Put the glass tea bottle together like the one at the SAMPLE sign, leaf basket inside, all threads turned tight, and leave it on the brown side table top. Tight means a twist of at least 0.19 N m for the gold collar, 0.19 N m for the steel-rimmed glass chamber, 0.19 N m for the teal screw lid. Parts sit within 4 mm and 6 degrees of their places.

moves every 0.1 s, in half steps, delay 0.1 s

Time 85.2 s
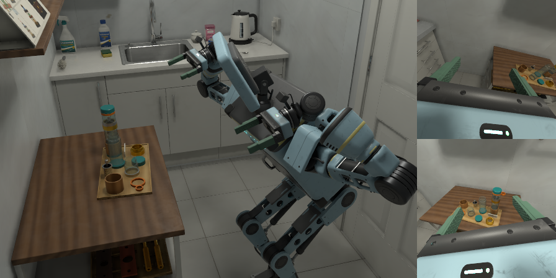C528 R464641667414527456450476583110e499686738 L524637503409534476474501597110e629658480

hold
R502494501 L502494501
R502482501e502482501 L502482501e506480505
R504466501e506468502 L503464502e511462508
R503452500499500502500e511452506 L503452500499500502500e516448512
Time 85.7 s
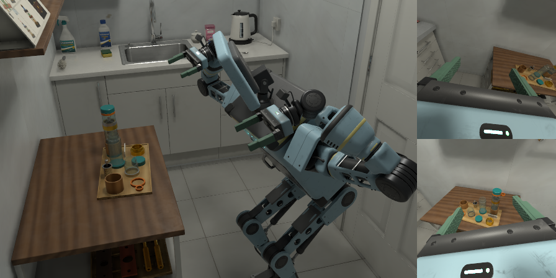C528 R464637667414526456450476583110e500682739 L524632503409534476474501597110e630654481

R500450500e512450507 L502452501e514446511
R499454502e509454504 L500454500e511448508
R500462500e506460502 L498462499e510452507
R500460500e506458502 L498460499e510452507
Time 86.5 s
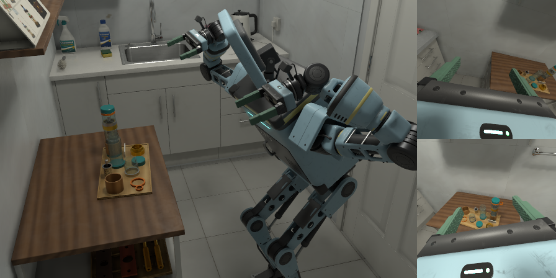C528 R464618667414526456450476583110e504662740 L524614503409534476474501597110e635632485

R498492499 L497494500
hold
hold
hold
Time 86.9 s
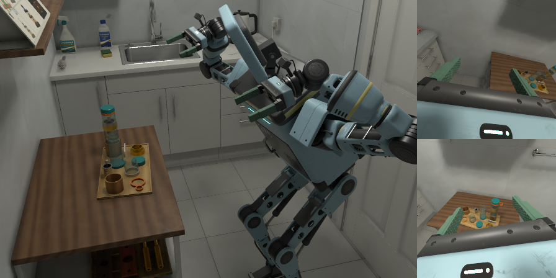C528 R464617666414527456450476583110e503661740 L524613503409535476475501597110e635630485

R500498500
B502499500
B510496500
B524491500
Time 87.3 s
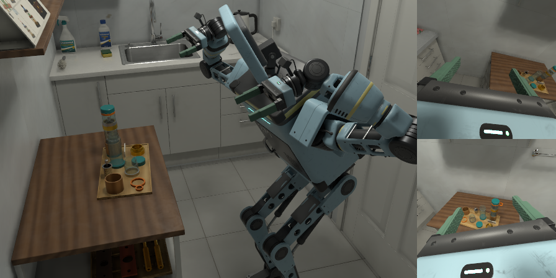C528 R463617666414527456450476583110e502661740 L523613503409534476474501597110e633630485

L491502498 B538485500
B548480500
B552479500
B550480500
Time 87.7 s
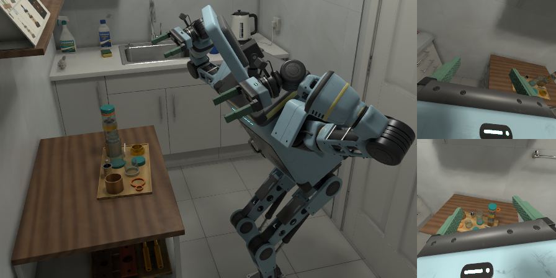C528 R441617666414527456450476583110e481661739 L501613502409535476475501597110e613630484

B544482500
B533487500
B519493500
hold
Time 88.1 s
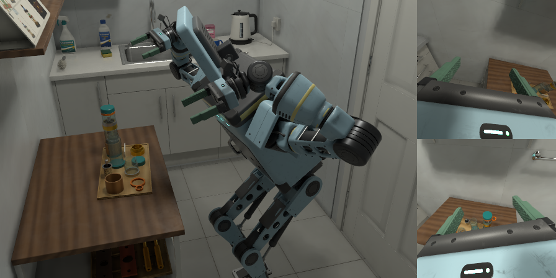C528 R424618665414527456450476583110e465661738 L484613501410535476474501597110e597630483

hold
hold
hold
hold
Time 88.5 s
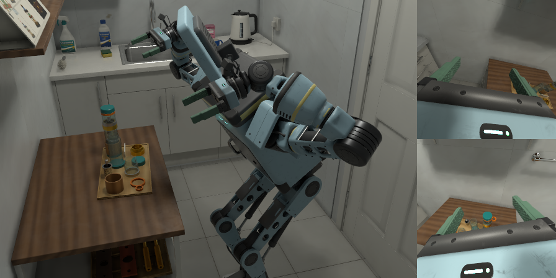C528 R426617665414527456450476583110e466661738 L486613501409534476474501597110e597630483

hold
hold
hold
hold
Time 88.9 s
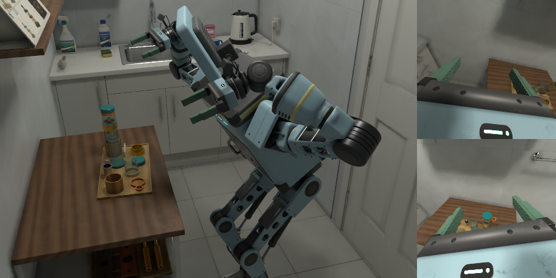C528 R426617665414527456450476583110e465661738 L486613501409535476475501597110e597630483

R496496499496500502500
R494488498490502503500
R492482497488504503500
R490476497484504505500
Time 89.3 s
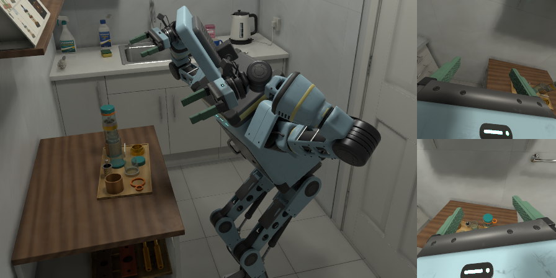C528 R425615664413523456451480585110e465660738 L486613501409535476475501597110e597630483

R485470496478504509500
R484464495473504509500
R484458495470502510500e491504496
R482450497467502513500e489504494
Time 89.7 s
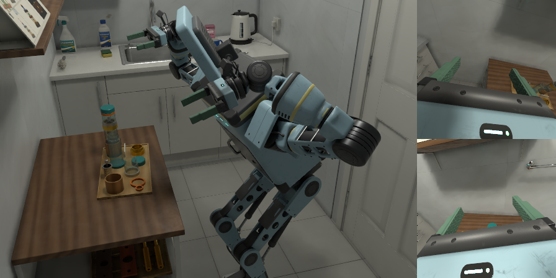C528 R421607663411509455454493589110e465661738 L486613501409534476474501597110e597630483

R482444497463502515500e490506497
R485440496461500518500e494500495
R491436496460496520500e494502495
R495432496459494521500e491502496
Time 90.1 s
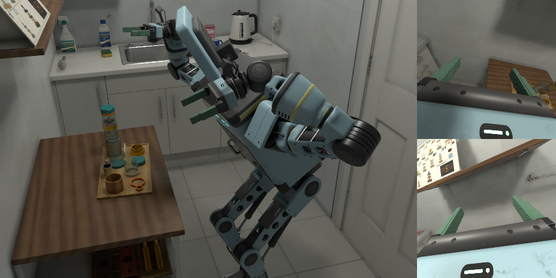C528 R418594662412485456454513588110e464661737 L486613501409535476474501597110e597630483

R498430496457492523500e488506496
R505430494458486526500
R512430491461482528500
R518432489464478528500
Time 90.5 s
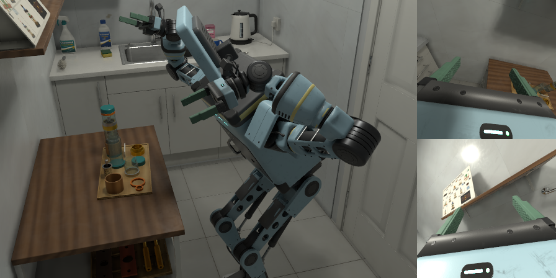C528 R419579661421456457442529576110e462661736 L486613501409535476474501597110e597630483

R527436485467476530500
R536444479471470531500e486502489
R542452472479466531500e484504491
R545462464487464530500e484500491
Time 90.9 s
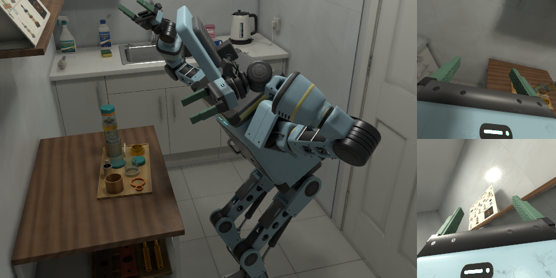C528 R426567657444432454421528555110e460661735 L486613501409535476474501597110e597630483

R550474458494460528500e489496492
R552490449501458526500e489496492
R552504442510458523500e487496490
R551522433520458520500e486498489
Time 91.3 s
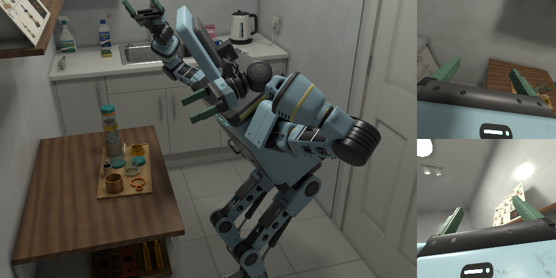C528 R437564646474424441405512528110e457660733 L486613501409535476474501597110e597630483

R547538428528460516500e487496490
R543556420534462511500e484496488
R540570415540464508500e481494485
R535586414545468504500e479498481
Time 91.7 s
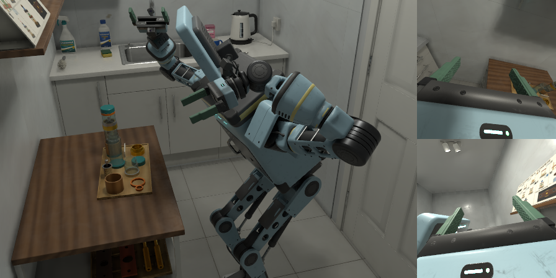C528 R447575629500440420400500500110e453659730 L486613501409535476474501597110e597630483

R530598415550474500500e474500478
R523608417555478497500e473496477
R514612423556484495500e473494477
R504616432558492494500e475490476
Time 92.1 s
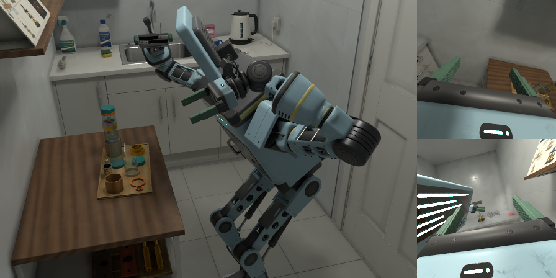C528 R452598611515474405401505484110e448659725 L486613501409535476474501597110e597630483

R495618441556502492500e477490475
R485616451556508492500e477488475
R473610459553514493500e478484476
R466604469550522493500e480484477
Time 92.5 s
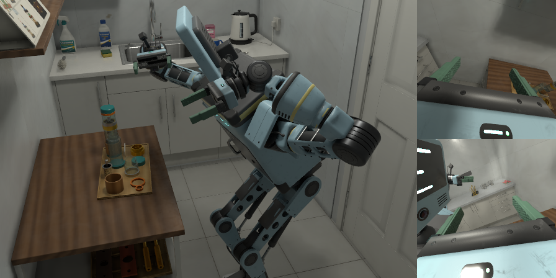C528 R449623600510514401401515492110e443656720 L486613501409535476474501597110e597630483

R460596477545526494500e481482475
R455586486541530496500
R449574494537534498500
R447564500531536499500
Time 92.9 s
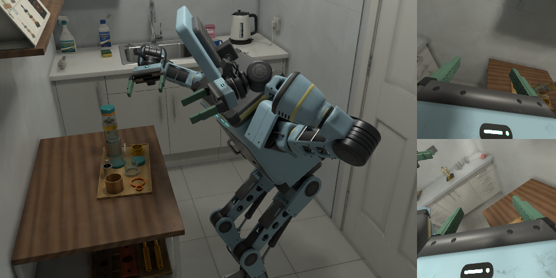C528 R439642597490543410403517519110e439653715 L486613501409535476474501597110e597630483

R446554504526538499500
R448544508522538501500e492476484
R450534512518536503500
R453524515514534505500
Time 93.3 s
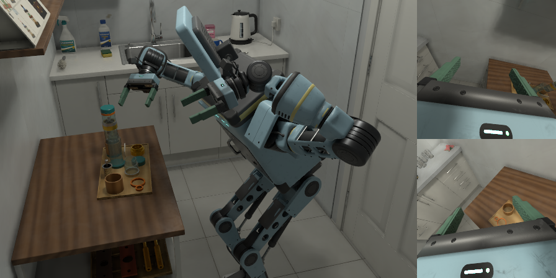C528 R428652598466557425413511547110e437649711 L486613501409535476474501597110e597630483

R457518513511532506500
R462512514508530506500e495480486
R466508515505526506500
R473504512502522507500
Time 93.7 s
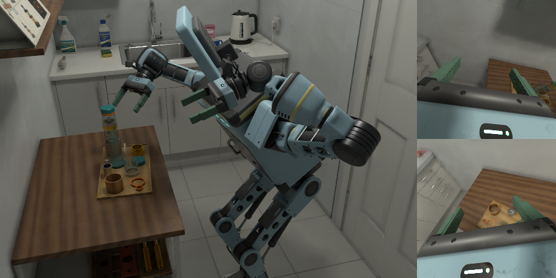C528 R419655601448559438425504566110e436646708 L486613501409535476474501597110e597630483

R477502510501518506500
R481500508502516504500e496492495
R487500507502512504500e500486493
R492498504500508503500
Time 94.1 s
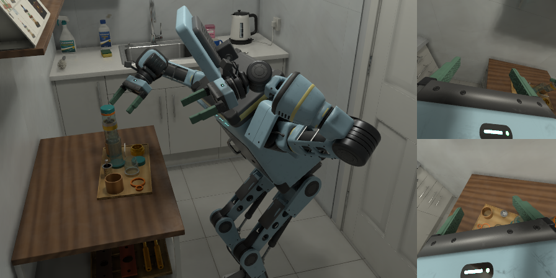C528 R415655603439558445433500575110e435644706 L486613501409535476474501597110e597630483

hold
R499500502
hold
hold
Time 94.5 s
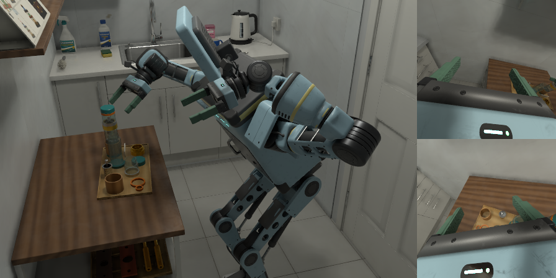C528 R415655604438557446435500576110e435644706 L486613501409535476475501597110e597630483

hold
R500514493 L498516503501508496500
R501530486501500498500 L495536506502518491500
R501560473502500497500 L492564511501532488500
R501590466504500495491 L487586520503544487500
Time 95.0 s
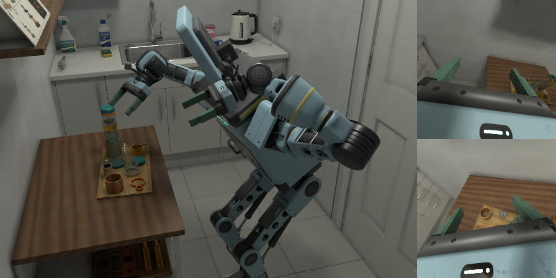C528 R415659602438558447435500576110e433646704 L485618502409539484483501599110e594638479

R500612460505500494500e473540462 L481594531506550489500
R496620459506500495484e477544457 L477592543505554494500
R494624458506500495500e478554450 L476584555506554499500
R494624458504500495493e482558451 L473578562506554505495
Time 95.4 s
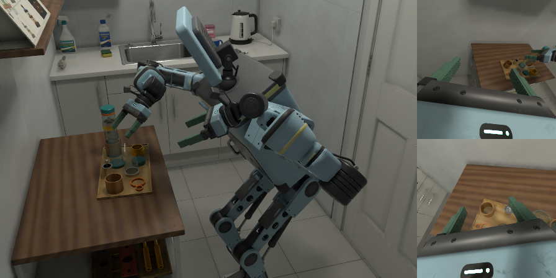C528 R414683593441563449435500576087e428656694 L481638510413544520521498598110e585661472

R491616463504500495500e487558457 L470574565509554512500
R485600466504500495500e491550466 L469566570511552518496
R487572475 L470560573513548523500
R489542484501500498500 L469556574513544525495
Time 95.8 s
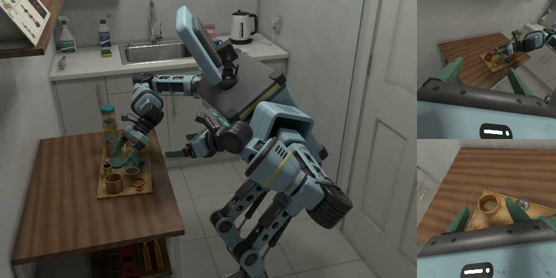C528 R412707585443566451435500576080e426667687 L475653524424534555557495582101e577679472

R494518495 L463556578512534524500
R498506499 L459558584508524519495
L454564590504512511500e428572528
L448566594500504503497e425560529
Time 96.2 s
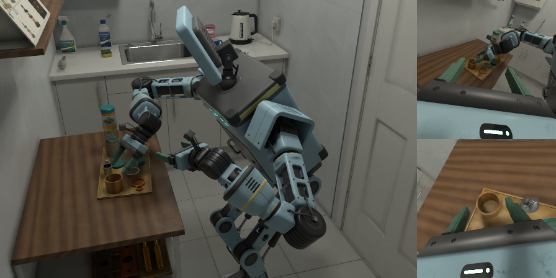C528 R411711584443567451435500576080e426669686 L467666541435518574575500566091e561699477

L446564597
L445560599
L447556593
L451548581
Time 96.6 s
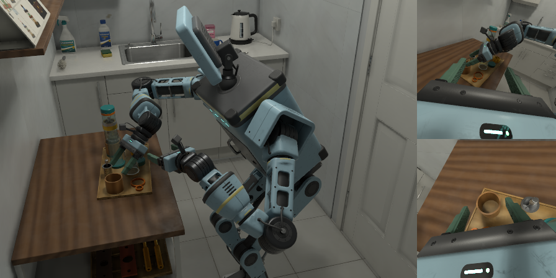C528 R411711584443567451435500576080e426669686 L455680562436517575576500565088e543711487

L462534557
R500500500 L475520533
L487510513
hold
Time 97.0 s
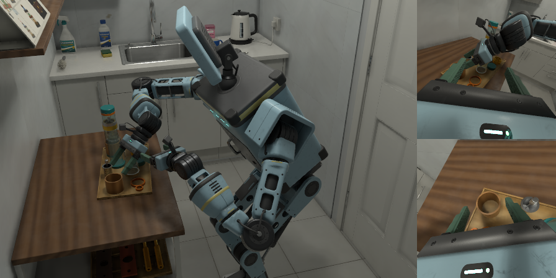C528 R411711584443567451435500576080e426669686 L448687573435517574575500566088e536716494

L500500497
hold
hold
hold
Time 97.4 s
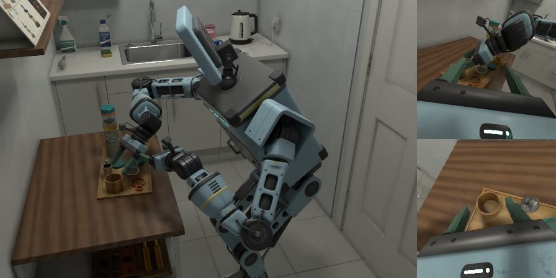C528 R411711584443567451435500576080e426669686 L447687573435518574575500566088e536716494

R492514497
R486528492
R480544487
R476552482e500524480
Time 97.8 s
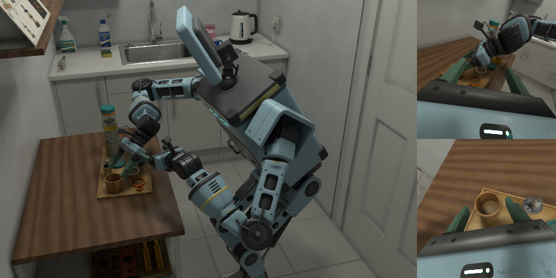C528 R409716582443567451435500576080e426672684 L447687573435518574575500566088e536716494

R479546484e499516482
R486532489
R494514495
R498504499
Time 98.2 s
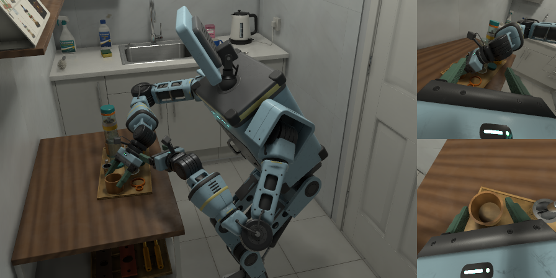C528 R405724580443567451435500576080e426675682 L447687573435518574575500566088e536716494

hold
R500500500500500500479
hold
hold
hold
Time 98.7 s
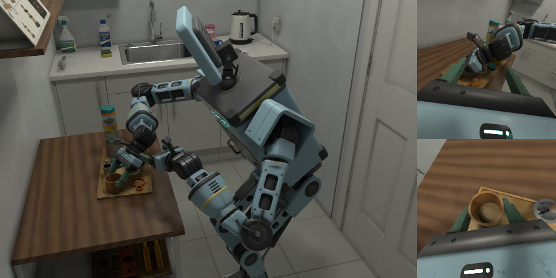C528 R405724579443567451435500576067e426675682 L447687573435517574575500566088e536716494

hold
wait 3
R500486500500502500500
R500468503 L499500502
R497450513501504498500 L493502510
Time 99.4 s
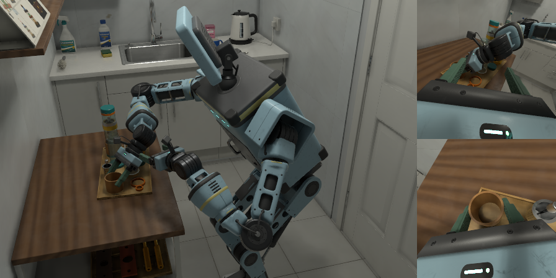C528 R405721580443567452435500576067e425673682 L447687573435517574575500566088e536716494

R494434528 L481504521
R493414545500506500500e504448544 L464504541
R490398563500508500500e512440554 L448506561
R489396574500508500500e520442573 L436508577
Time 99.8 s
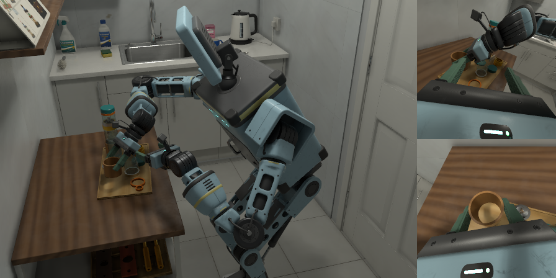C528 R404703589441567455439500579067e427663691 L440688581435517574575500566088e527719501

R487402583500508500500e529450575 L427510585499500502500
R486412595500508500500e539462585 L425512589
R484424603500508500500e549472590 L426512587
R484450606500508500500e557484591 L432516579
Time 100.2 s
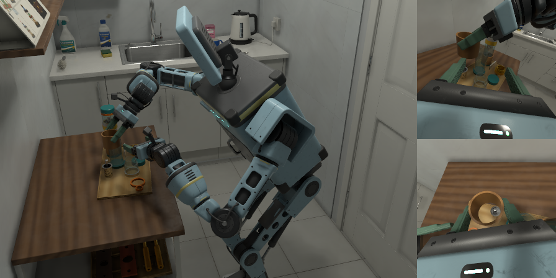C528 R401684609439567458444500583067e435655709 L424691600435517574575500566088e510720518

R485472599500508500500 L442514566
R488502572 L460520545
R491512541500502500500 L475512526
R498512516 L488506509
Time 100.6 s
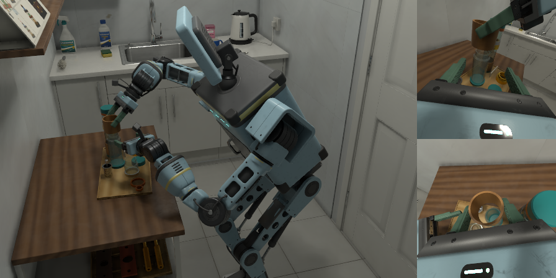C528 R398682625437567460447500585067e445655722 L414694610435517574575500566088e503719528

R499504504 L497502500
hold
L500500500
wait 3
R504516501498500503500
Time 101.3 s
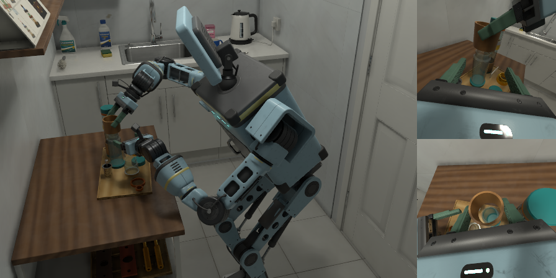C528 R398682626437567460447500585067e446656723 L414694611435517574575500566088e503719529

R509530502496500509500
R508536503494500511500
R506532502494500508500
R503524502496500505500
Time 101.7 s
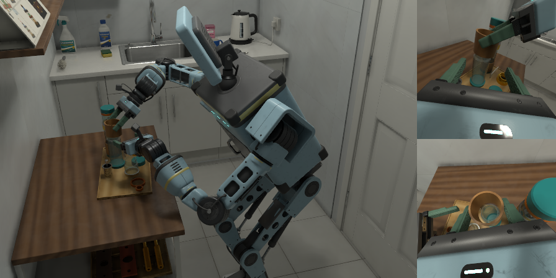C528 R399688626433562458447500585067e448659725 L414694611435517574575500566088e503719529

R499516502
R496508499
R495504496
R494502495
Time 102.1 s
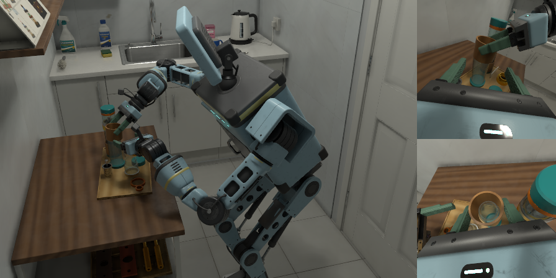C528 R399691626433560458447500585067e448660725 L414694611435517574575500566088e503719529

hold
R497502498504502495500
R497504498506502492500
R498508499506500492500
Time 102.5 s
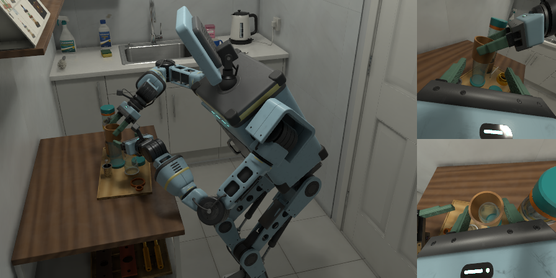C528 R398692625434563459447500585067e446660724 L414694611435517574575500566088e503719529

R500510500505500494500
R500508500
hold
hold
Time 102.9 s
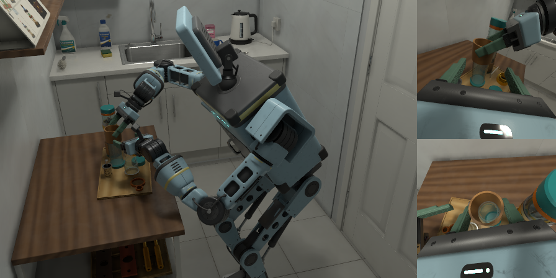C528 R398693625436566461448499585067e445660723 L414694611435517574575500566088e503719529

hold
R500514503498498499500
R500530503
R499556502
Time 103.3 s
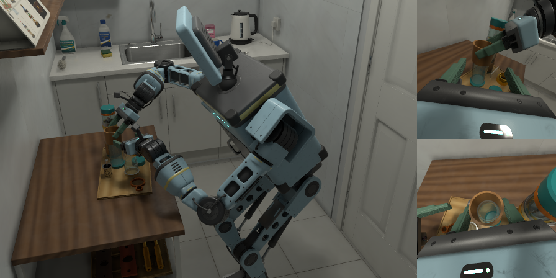C528 R398696626437566460447500585067e446661724 L414694611435517574575500566088e503719529

R500576500e498518493
R500586500e498522496
R500584500e496526492
R502568501501500498500e496522495
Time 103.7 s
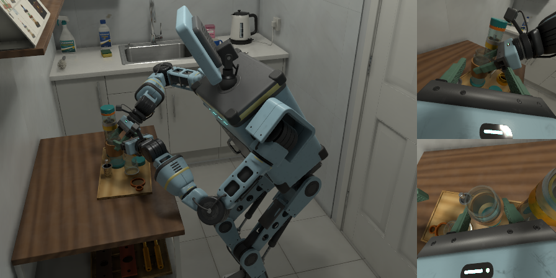C528 R398714626437566460447500585067e446666723 L414694611435517574575500566088e503719529

R500546500e496514495
R500528500
R500516500
hold
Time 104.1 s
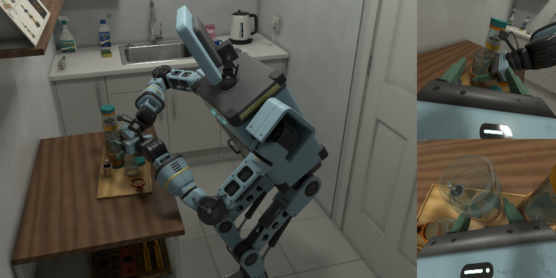C528 R398721626437567460447500585067e445668722 L414694611435517574575500566088e503718529

hold
hold
R500500500
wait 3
R500500500500500500514
hold
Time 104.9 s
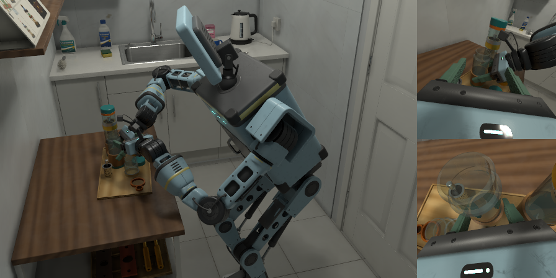C528 R398721626437567460447500585076e445668722 L414694611435517574575500566088e503718529

hold
hold
R502496501
R509484504
R519464512
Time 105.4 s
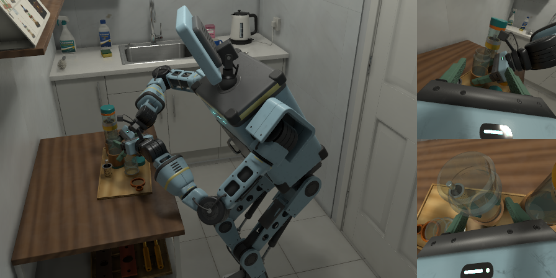C528 R398720626437567460447500585081e446667723 L414694611435517574575500566088e503718529

R533440520
R539428525509492502500
R535436524532470507500
R530448520553450510500
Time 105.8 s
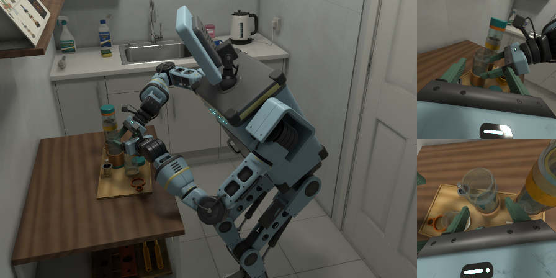C528 R405707630438568461443495582081e451662728 L414694611435517574575500566088e503718529

R527456518561440509500
R525456519560438508500
R526458522557434508500
R526458525554430506497e502474501 Le500500500
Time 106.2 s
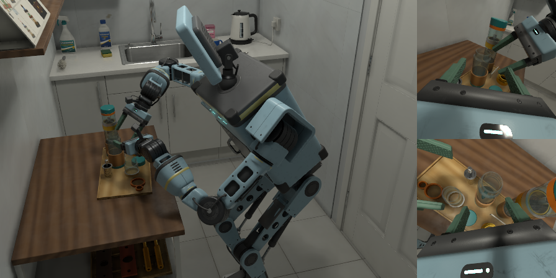C528 R411697634449580468416463540081e451658728 L414694611435517574575500566088e503718529

R524458528552428504500
R523462533549428502500
R519472537546428500500
R514486541541428499500
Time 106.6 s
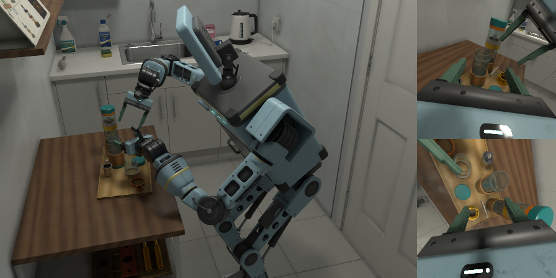C528 R416689641462589476413457477078e452654729 L414694611435517574575500566088e503718529

R507512540540426498500
R501534536535424497500
R496548525535422494500
R497554518532420491497e487504490
